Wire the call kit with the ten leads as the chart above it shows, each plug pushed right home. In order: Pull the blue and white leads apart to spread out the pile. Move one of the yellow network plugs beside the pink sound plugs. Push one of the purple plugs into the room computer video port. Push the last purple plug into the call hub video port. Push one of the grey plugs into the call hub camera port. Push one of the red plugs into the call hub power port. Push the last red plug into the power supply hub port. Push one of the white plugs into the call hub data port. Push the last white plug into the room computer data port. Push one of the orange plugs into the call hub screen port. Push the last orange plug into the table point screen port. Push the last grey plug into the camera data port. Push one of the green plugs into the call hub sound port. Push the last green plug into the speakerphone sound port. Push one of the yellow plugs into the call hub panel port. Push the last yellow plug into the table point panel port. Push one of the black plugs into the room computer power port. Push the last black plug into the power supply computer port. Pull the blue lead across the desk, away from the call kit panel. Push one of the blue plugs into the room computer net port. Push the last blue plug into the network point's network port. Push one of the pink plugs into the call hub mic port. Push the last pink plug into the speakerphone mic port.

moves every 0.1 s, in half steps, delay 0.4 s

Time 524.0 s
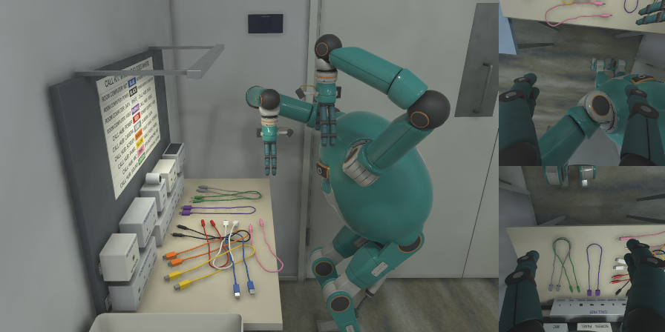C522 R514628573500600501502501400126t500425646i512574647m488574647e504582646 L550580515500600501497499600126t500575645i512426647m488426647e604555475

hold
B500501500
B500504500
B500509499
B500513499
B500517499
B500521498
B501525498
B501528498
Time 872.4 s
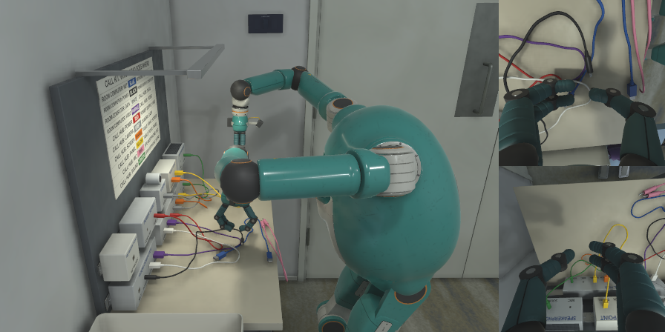C522 R488622587497600501499501400021t500481645i512519647m488519647e545561635 L487655504499600494598499479018t500518630i512483630m488483630e493582435

hold
hold
L500520500494494500500e498502516
L500538498490488500500
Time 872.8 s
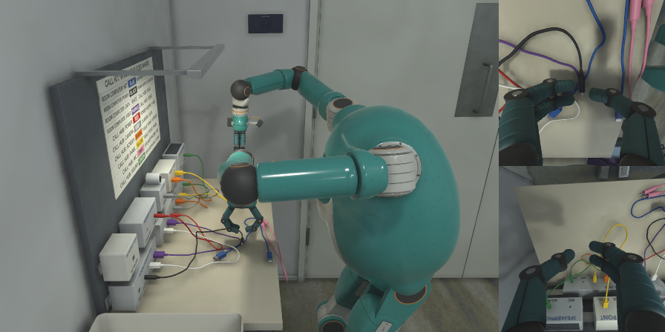C522 R488622587497600501499501400021t500481645i512519647m488519647e546561635 L490659508500600495600500493018t500518630i512483630m488483630e492586439

L500544498492490500500
L500536500496496500500
L500522500
hold
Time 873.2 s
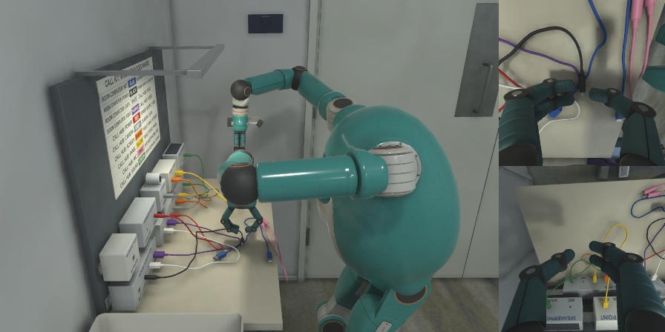C522 R488622587497600501499501400021t500481645i512519647m488519647e546561635 L490661508500600493600499495018t500518630i512483630m488483630e492586440

hold
hold
hold
Lt500496500i500505500m500505500
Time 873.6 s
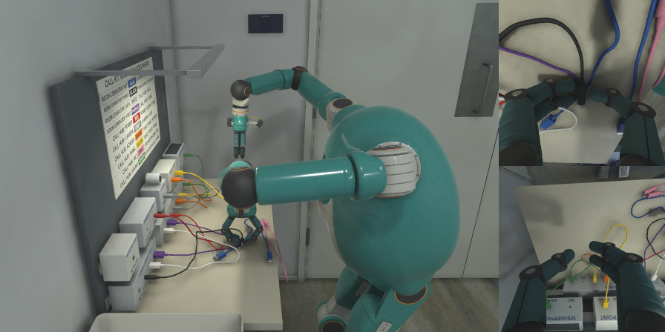C522 R488622587497600501499501400021t500481645i512519647m488519647e546561635 L490668508501599489600499499018t500518630i512483630m488483630e492590443

hold
Lt500496500i500505500m500505500
Lt500496500i500505500m500505500
Li500505500m500505500
Lt500501500i500501500m500505500
Lt500494495i500506497m500505497
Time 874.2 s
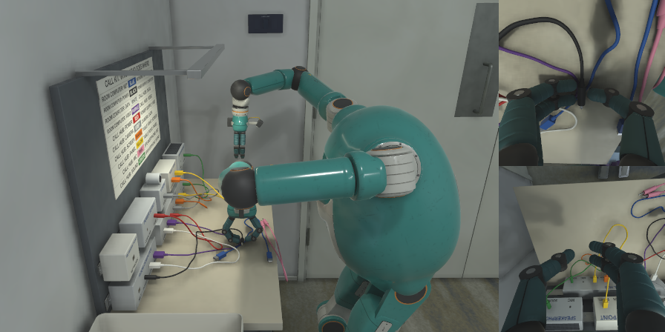C522 R488622587497600501499501400021t500481645i512519647m488519647e546561635 L490668508501599489600499499012t500515630i512486631m488486631e493590443

Lt500484489i500513492m500512492
Lt500479484i500518488m500516488
hold
Lt500481486i500517489m500516490
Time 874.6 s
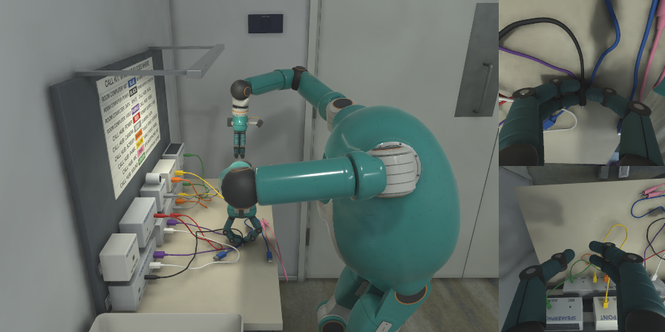C522 R488622587497600501499501400021t500481645i512519647m488519647e546561635 L490668508501599489600499499007t500514630i512490631m488490631e492590443

Lt500484489i500514491m500513492
Lt500485490i500513492m500512493
Li500514492
hold
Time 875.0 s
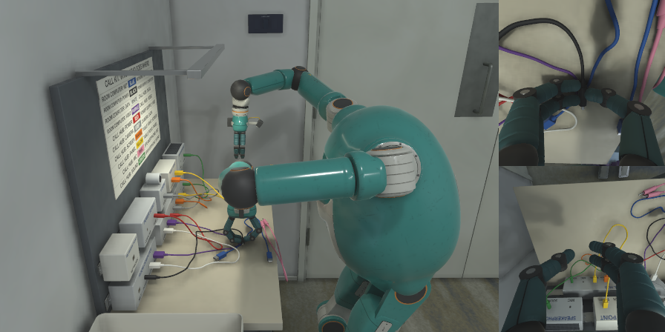C522 R488622587497600501499501400021t500481645i512519647m488519647e546561635 L490668508501599489600499499004t500512629i512490631m488491630e492590443

L500492500
L500480500
L498466500
L498456496
L496452494
L494454492
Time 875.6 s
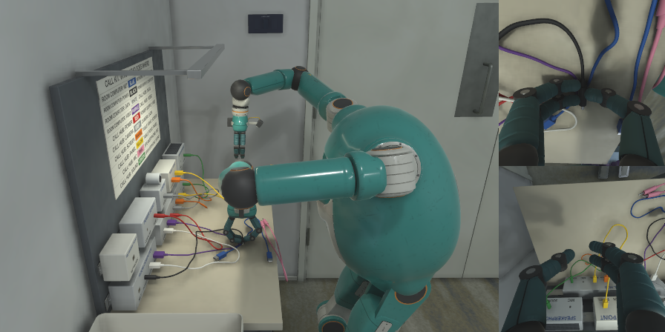C522 R488622587497600501499501400021t500481645i512519647m488519647e546561635 L490668508501599489600499499004t500512629i512490631m488491630e492590443

L496466494
L498484496
L500496500
hold
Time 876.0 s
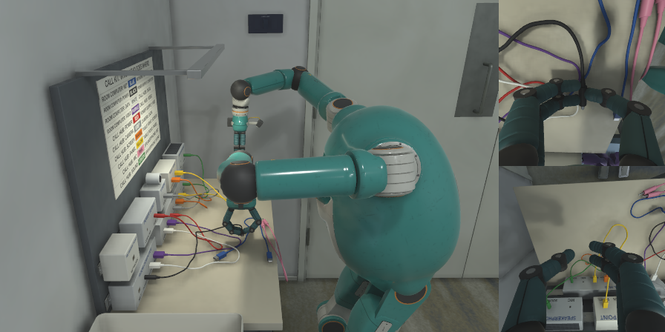C522 R488622587497600501499501400021t500481645i512519647m488519647e546561635 L489659507500599489600499499004t500512629i512490631m488491630e492585441

hold
hold
L486484474502526500500
L473468448506552500500e507472438
L467460435508564498500t500484489i500515491m500513492e513468422
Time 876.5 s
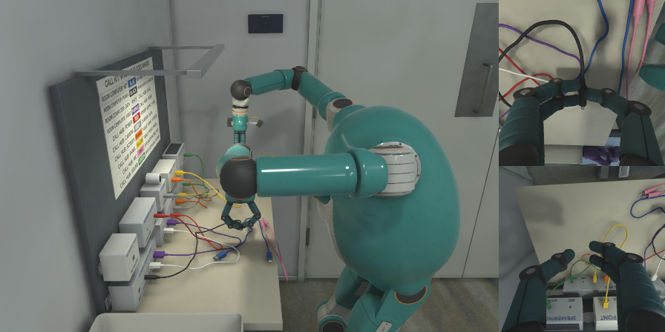C522 R488622587497600501499501400021t500481645i512519647m488519647e546561635 L489655506501599489600499499004t500512629i512490631m488491630e492582440

L469460432506568496500t500482487i500516490m500515491e517474422
L465462435506570496500t500480485i500518488m500516489e521478426
L459462439506570496500t500479485m500517489
L449466443504570496500
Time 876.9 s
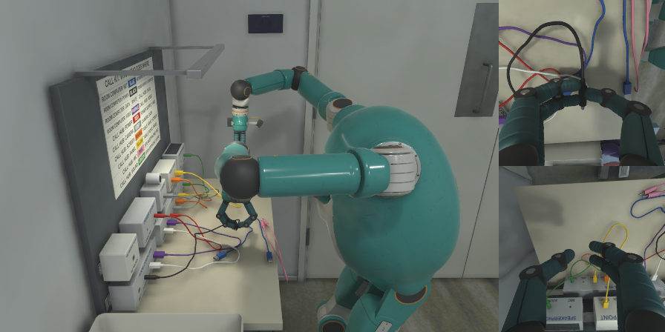C522 R488622587497600501499501400021t500481645i512519647m488519647e546561635 L485650500498600492597500475004t500512629i512490631m488491630e493579433

L441472449502570494500i500519488
L431478457502570494500
L425482465502570494500
L422486471502570492500
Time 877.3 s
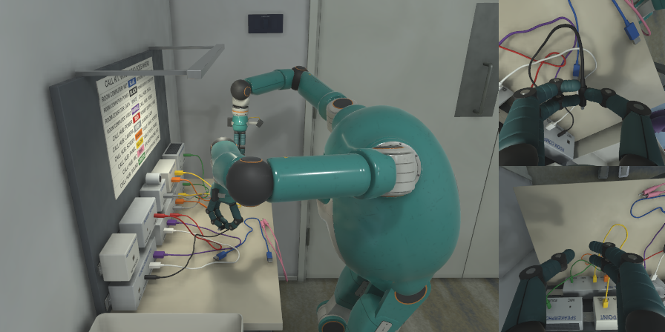C522 R488622587497600501499501400021t500481645i512519647m488519647e546561635 L477642486499600499572500430004t500512629i512490631m488491631e497574417

L420488475500566492500
L416492479500550496500
L412496485500532498500
L420500491500516500500
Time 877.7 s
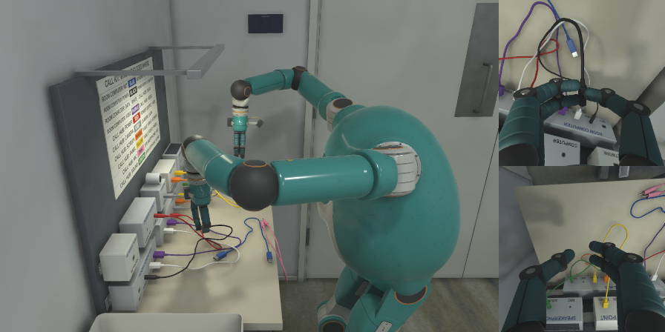C522 R488622587497600501499501400021t500481645i512519647m488519647e546561635 L462637477504600501528500404004t500512630i512490631m488491631e499574413

L436502497
L462502499
L486502500498500502500
Lt500481485i500518488m500517489
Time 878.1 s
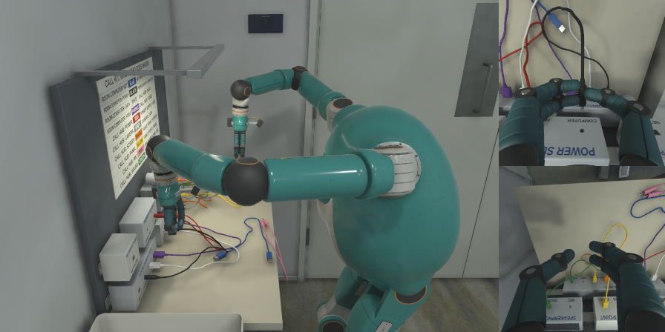C522 R488622587497600501499501400021t500481645i512519647m488519647e546561635 L444636473509600500497501400004t500512630i512490631m488491631e495576422

Lt500484488i500515490m500514491
Lt500485489i500514491m500513492
hold
hold
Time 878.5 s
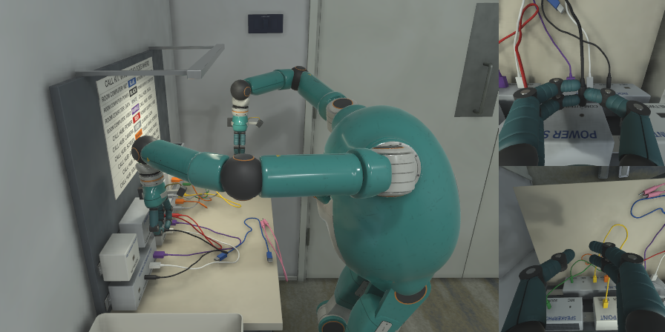C522 R488622587497600501499501400021t500481645i512519647m488519647e545561635 L438636473508600500495500400004t500512630i512490631m488491631e494577430

L494498500
L486498500
L482500502
L482500500
L482500500
L482500498t500484489i500515490m500514492
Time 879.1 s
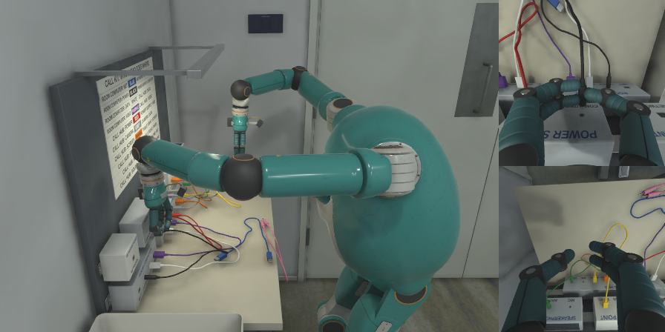C522 R488622587497600501499501400021t500481645i512519647m488519647e546561635 L437636473508600500496500400004t500512630i512490631m488491631e493577430

L478500498500500502500t500482487i500517489m500515491
L474500498t500481485i500519487m500517489
L476500498t500480484
hold
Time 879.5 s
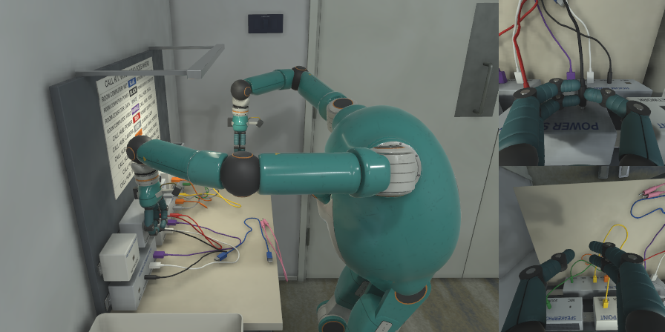C522 R488622587497600501499501400021t500481645i512519647m488519647e546561635 L434636473508600500495500400004t500512630i512490632m488491631e493578435

hold
hold
L492500500
L500500500e502490486
